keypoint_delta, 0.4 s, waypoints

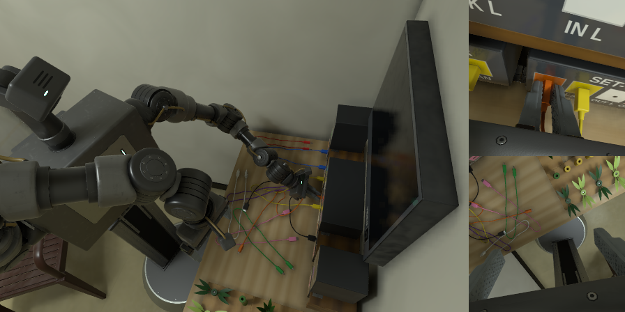R -135 617 223, 0 100 0, -56 0 -83, 110. L 205 1030 518, 73 64 -22, -29 1 -96, 13. Base. Camera 1084, -11 80 59, 99 13 0

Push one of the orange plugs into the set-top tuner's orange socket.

R500500500 L500500501494500482503501510
